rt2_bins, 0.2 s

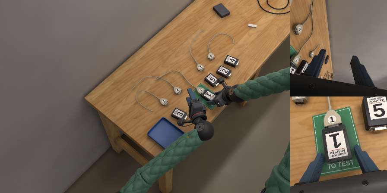R 588 -594 23, 57 1 -82, 0 -100 -1, 63. L 637 -438 198, 82 -55 -15, 7 -15 99, 53. Camera 199 222 1483, 39 -34 -85, -73 -67 -7

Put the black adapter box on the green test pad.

0 123 128 135 128 128 128 109 128 128 128 128 128 128 132
